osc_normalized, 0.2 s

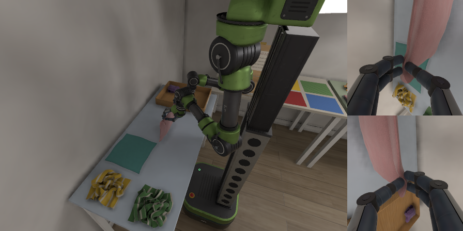R 402 -128 1038, 71 0 -70, 70 -1 71, 0, tips 0 -9 144, 12 6 147, -12 7 147. L 403 59 1038, 71 0 -70, -70 0 -71, 1, tips 0 7 146, 12 -10 148, -12 -10 147. Base. Camera 70 789 1760, 27 -70 -66, -93 -36 0

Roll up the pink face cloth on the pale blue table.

[-0.066, -0.148, -0.035, 0.007, 0.020, 0.011, 1.00, 0.000, 0.000, 0.000, 0.000, 0.000, 0.000, 0.000, 0.000, 0.000, -0.067, -0.152, -0.037, -0.002, 0.010, -0.011, 1.00, 0.000, 0.000, 0.000, 0.000, 0.000, 0.000, 0.000, 0.000, 0.000, 0.000, 0.000, 0.000]
